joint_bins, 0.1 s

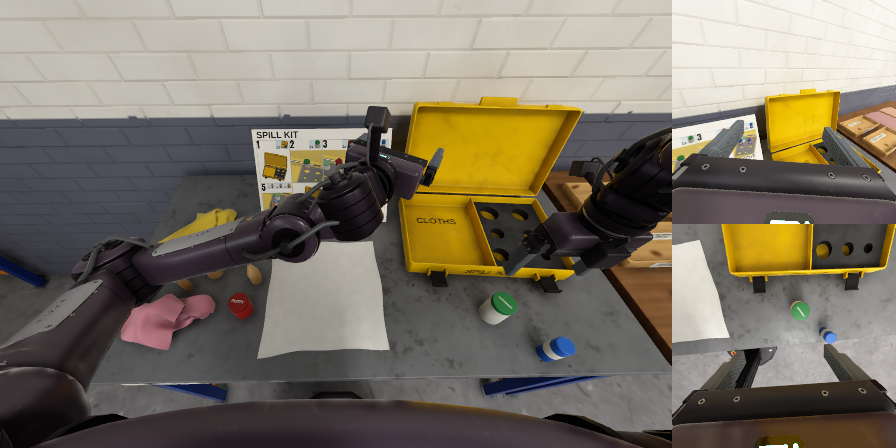R joints 3 124 0 130 -69 28 135, 346 -360 303, 0 0 -100, 0 -100 0, 110. L joints 57 22 -70 121 7 -66 -124, 520 -121 425, 85 -49 -18, -50 -87 1, 110. Torso joints 842. Base. Head 0 52. Camera 130 -2 696, 62 0 -78, 0 -100 0

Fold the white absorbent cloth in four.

128 128 128 128 128 128 128 255 114 127 143 130 133 116 142 255 128 128 128 128 128 128
